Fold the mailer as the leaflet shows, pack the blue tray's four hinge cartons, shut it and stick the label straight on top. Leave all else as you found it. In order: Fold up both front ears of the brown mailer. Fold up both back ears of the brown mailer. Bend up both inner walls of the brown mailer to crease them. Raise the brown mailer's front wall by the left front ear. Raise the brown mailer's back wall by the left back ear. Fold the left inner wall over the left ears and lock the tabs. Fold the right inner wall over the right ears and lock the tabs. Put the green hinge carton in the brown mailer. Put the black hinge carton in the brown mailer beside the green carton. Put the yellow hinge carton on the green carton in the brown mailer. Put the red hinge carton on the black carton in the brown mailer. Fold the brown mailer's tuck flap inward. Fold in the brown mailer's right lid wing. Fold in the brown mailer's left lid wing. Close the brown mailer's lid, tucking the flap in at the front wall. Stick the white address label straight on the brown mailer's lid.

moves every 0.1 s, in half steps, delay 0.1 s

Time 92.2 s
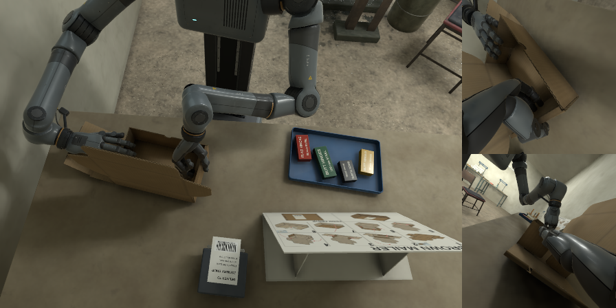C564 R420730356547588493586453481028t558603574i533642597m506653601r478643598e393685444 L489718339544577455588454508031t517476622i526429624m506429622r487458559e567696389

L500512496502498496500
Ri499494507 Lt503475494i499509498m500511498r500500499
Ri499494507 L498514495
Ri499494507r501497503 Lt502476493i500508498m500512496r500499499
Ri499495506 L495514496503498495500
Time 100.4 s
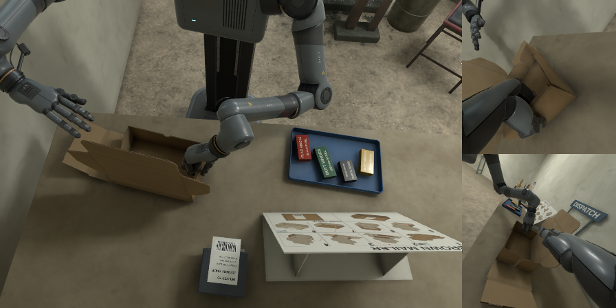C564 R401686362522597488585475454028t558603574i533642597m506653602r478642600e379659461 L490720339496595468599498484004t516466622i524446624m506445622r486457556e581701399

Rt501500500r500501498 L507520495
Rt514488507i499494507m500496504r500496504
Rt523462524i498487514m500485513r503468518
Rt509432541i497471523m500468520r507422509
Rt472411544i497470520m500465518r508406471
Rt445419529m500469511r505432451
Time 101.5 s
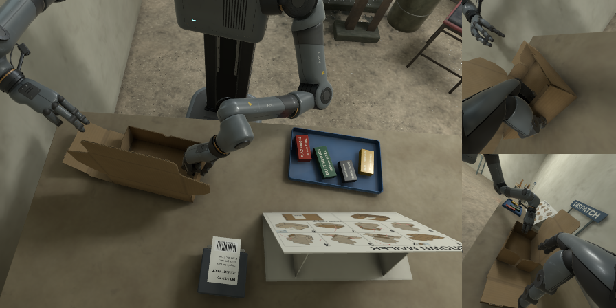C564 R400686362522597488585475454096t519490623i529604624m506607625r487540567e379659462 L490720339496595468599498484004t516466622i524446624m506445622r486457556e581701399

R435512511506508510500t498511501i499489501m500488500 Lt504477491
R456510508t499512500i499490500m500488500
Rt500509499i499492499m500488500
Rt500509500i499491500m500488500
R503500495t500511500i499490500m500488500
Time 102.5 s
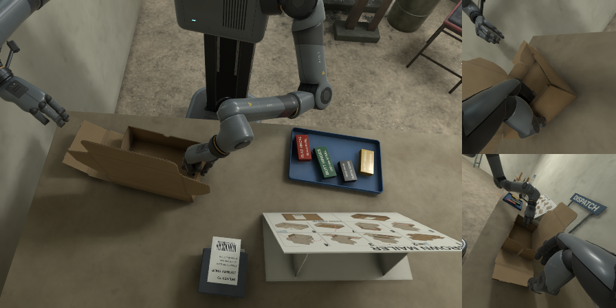C564 R390688364517598490584480450033t517522624i526572625m506571625r487540567e379658463 L490720339496595468599498484004t516466622i524446623m506445622r486457556e581701399

R446550510503508504500t500503500
R454574507t500502499i500496499m500498499
R477590502499502497500t500500499m500499500e507532503
R495594497495502496500t500502500i500498500m500499500e509536504
R505590498496502494500t500506499i500497499m500496499r500501499e512542503
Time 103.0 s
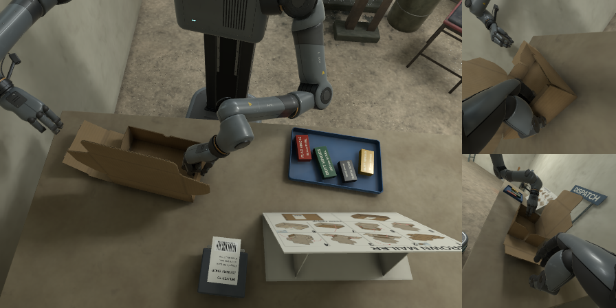C564 R381707366518598489582479447027t517524623i525567624m506568625r487540566e380664464 L490720339496595468599498484004t516466622i524446623m506445622r486457556e581701399

R506578496496500494500t501512498i500494499m500494498r500500497e512538499
R515560496495500496500t500500501i500501500m500501500r500500501
R539528492497502496500t500496501r500500501
R562502490497504496500t499492501i501506501m500505501
R569488491496506494500
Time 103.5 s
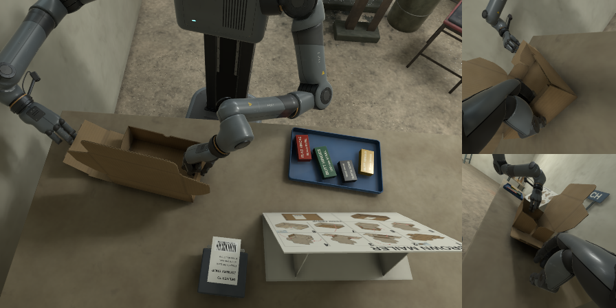C564 R389718365522596485580473446023t517526624i525567624m506566624r487540566e382671466 L490720339496595468599498484004t516466622i524446623m506445622r486457556e581701399

R568488493495504491500t500497500i500504500m500505501
R563490493495502491500t500498500m500505500
R557488492494500490500t500497500i500502500m500505500e503504512
R544486492493494488500t500498500i500502500m500504500
R530484492490490484500
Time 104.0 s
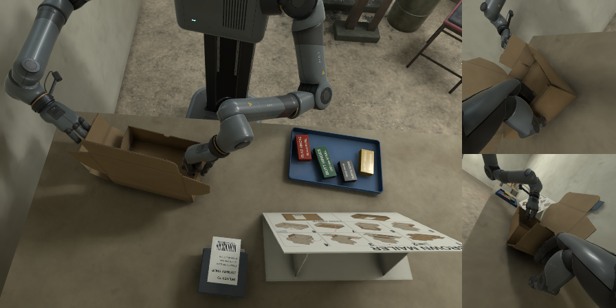C564 R405715364531593480577463447033t517522623i526571625m506573624r487540566e383673470 L490720339496595468599498484004t516466622i524446623m506445622r486457556e581701399

R524484492490490484500
R528484491488490483500t500498500i500502500m500503500
R536482489488484479500i500503500
R543486485486478478500t500496500i500504500m500506500
R547492480484478481500
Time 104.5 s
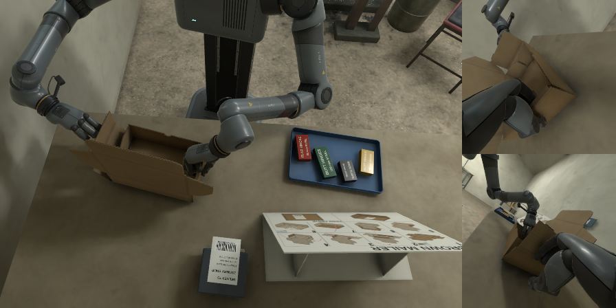C564 R414709362550583475574444463038t517520623i526573624m506576624r487540566e387681465 L490720339496595468599498484004t516466622i524446623m506445622r486457556e581701400

R546500478482480487500t500496500i501506500m500505500
R544504477483484494500t500496500i501507500m500502500
R543506476484486501500t500496500i501509500
R541510475487490509500t500494500i501511500m500502500e505504476
R538512476489494513500i501516501
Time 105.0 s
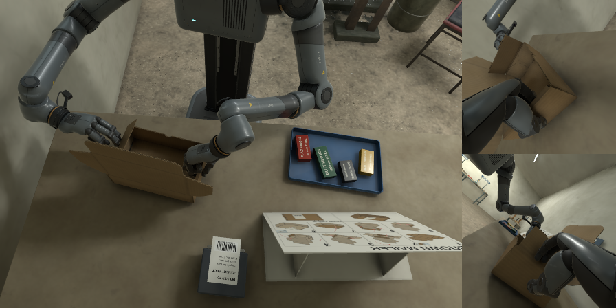C564 R425709357557577470576437483045t517514623i526571623m506580624r487540566e391686457 L490720338497595467599498484004t515467622i524447623m506446622r486457556e581701399

R527510484493496510500t500497500i502519502m500503500
R510510494i501511500
Ri500505500
Ri500501500
Ri499494500 L500518500
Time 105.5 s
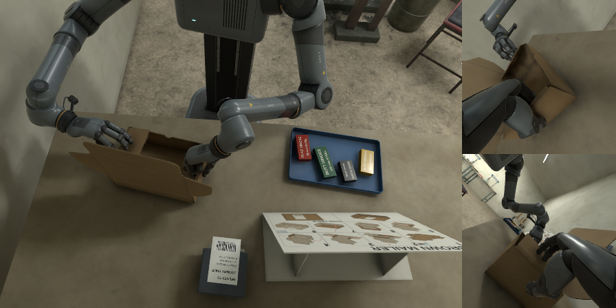C564 R428710355554578469579440487059t516511623i528591624m506583624r487540566e391687456 L491720338497595467599498484004t515467622i524447623m506446622r486457556e581701399

R500504496501502503500i499492500
R503504493499502511500i499491500m500499501 L498518499
R507504490496500518500i499491500
R511504487494500522500i499491500 L500518500
R513506486496500522500t500503501i499494501m500497500
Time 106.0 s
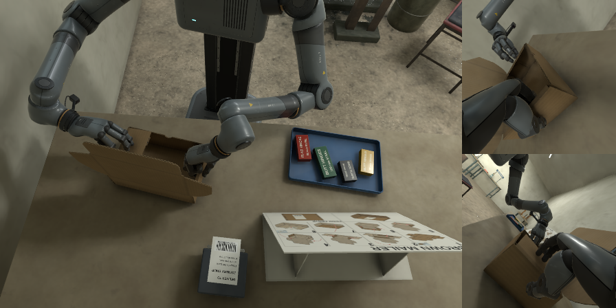C564 R430710353546582466585448489055t516511623i527583624m506582625r487540566e390685456 L490720338497595467599498484004t515467622i524447623m506446622r486457556e581701399

R512508493499504524500t500502500i500498500m500499499
R511508496500508527500t501508500i500497500m500495499r500500499
R510510498502508528500t501514498i500494499m500493498r500500497
R510512498503508530500t501507499i500497500m500496499
R507514499502510532500t500501500i500499500m500499500r500500497
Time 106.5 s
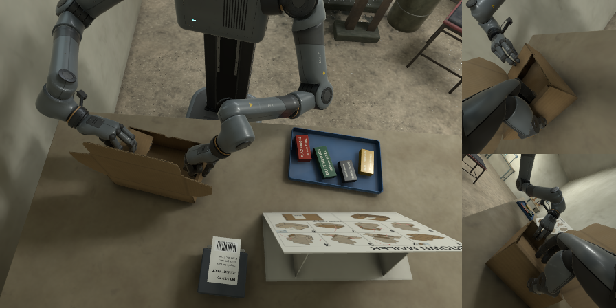C564 R432713353522591465594471483037t517523623i526578624m506575623r487540564e386679457 L490720338497595467599498484004t515467622i524447623m506446622r486457556e581701399

R504514500502510532500m500502501
R502514501502510532500r500501498
R502516501502510532500
R502518501502512532500
R504518502503514535500t500504499i500495500m500496499r500500501
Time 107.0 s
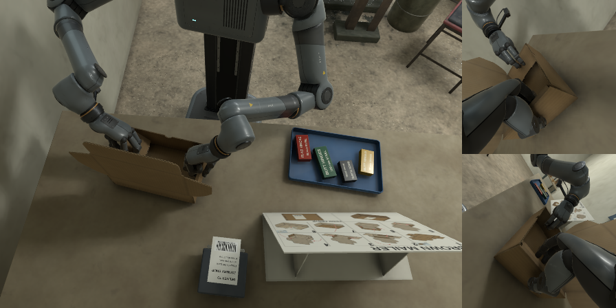C564 R433716353491594466596499473042t517520623i526579624m506577624r487541562e384673456 L490720338497595467599498484004t515467622i524447623m506446622r486457556e581701399

R502518501504514538500
R502516501503514535500m500496500
R502514501504512533500t500503500i500497500m500497500
R500514500506512529500
R501512498505512527500t500502500i500497500m500498500
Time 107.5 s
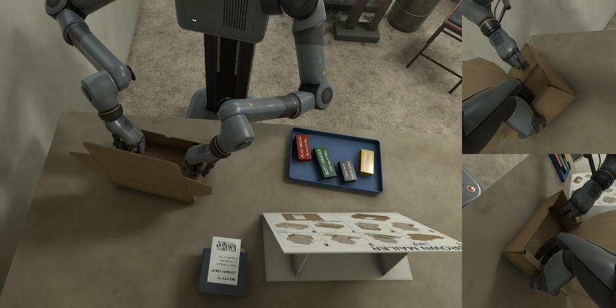C564 R433718354462588471589527463033t517524623i526574624m506572624r487541563e384673451 L491720338497595467599498484004t515467622i524447623m506446622r486457556e581701399

R500512496505512527500t500502500m500498500
R498512490506512529500t500502500i500498500m500497500
R495514487505512527500t500503500i500498500
R492514489504508520500t501508499
R490512493503506512500t500510499
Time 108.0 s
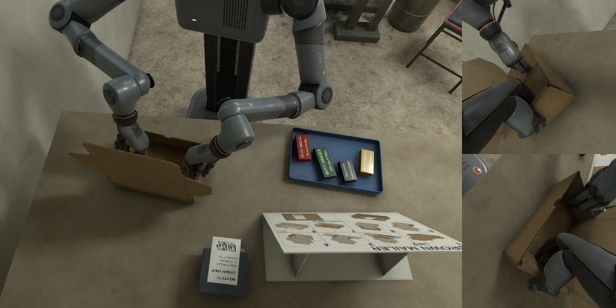C564 R433719353440577479577547456039t517517624i526574624m506573623r487541563e388676441 L490720338497594467599498484004t515467622i524447623m506446622r486457556e581701399

Rt501510499
R487512496
hold
R487512496
R484512497
hold
R484512497
R484512497504504506500
hold
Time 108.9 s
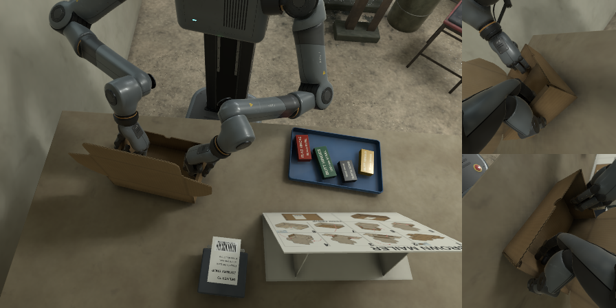C564 R432719353440577479577547456039t517518624i526574624m506573623r487541563e388676441 L490720338497595467599498484004t515467622i524447623m506446622r486457556e581701399

R484512497503502504500
R484512497501502503500
R484512497501502503500
hold
hold
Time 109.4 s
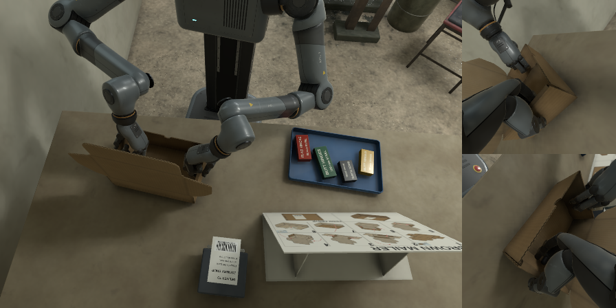C564 R432719353442578477578545457038t517520623i526574624m506573623r487541563e388676442 L490720338497595467599498484004t515467622i524447623m506446622r486457556e581701399

R487510498502498492500
R487506498499492479500
R491504500495490473500
R493502501494488471500
R496498503494486471500
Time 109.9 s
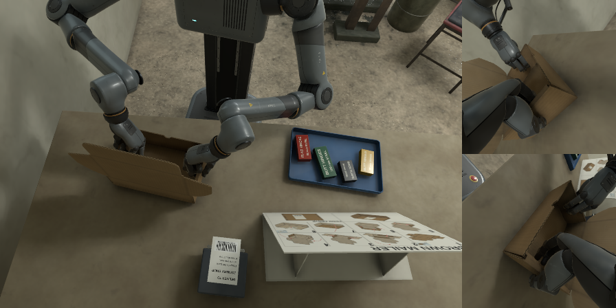C564 R431720354459586471588529462029t518526623i526572624m506571624r487541563e385674450 L490720338497595468599498484004t515467622i524447623m506446622r486457556e581701399

R499496502494488475500t500502500i500497500m500497500
R502500501500498496500t499500500i500498500m500499500r500499501
R503504499507508519500t499496500i500500501m500502500r500499503
R507504499510514529500t499494500i500501500m500503500r500499504
R506506496509516531500t500500501m500501501
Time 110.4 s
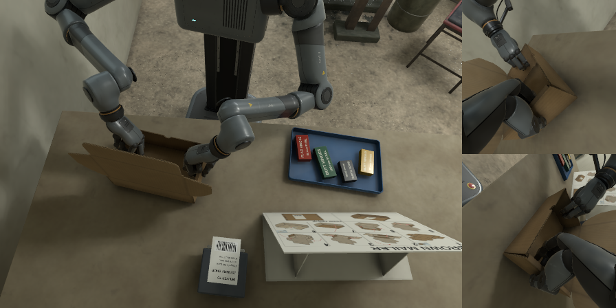C564 R432719354457586473587532461031t517524623i526572625m506571624r487540565e385674449 L490720338497595468599498484004t515467622i524447623m506446622r486457556e581701399

R500510491507514532500t500500501i500499500
R497510488504512529500t502514498i499494499m500494499r500500499
R494510488503510521500t503528493i499488498m500488497r500500497
Rt504538488i499484497m500484495
R494510495m500484495r500500497
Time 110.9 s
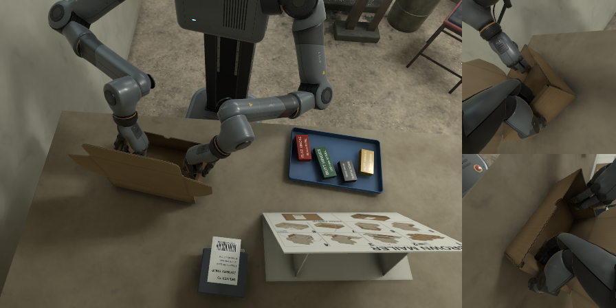C564 R431720353439577480576548456029t516525622i526569624m506572624r487540564e388675441 L490720338497595467599498484004t515467622i524447623m506446622r486457556e581701399

Rt504529491i499487497m500484495r500500497
R503510495t503521493i499490497m500489496r500500497
R505510494r500500497 L500518500
Rr500500497
R504510495
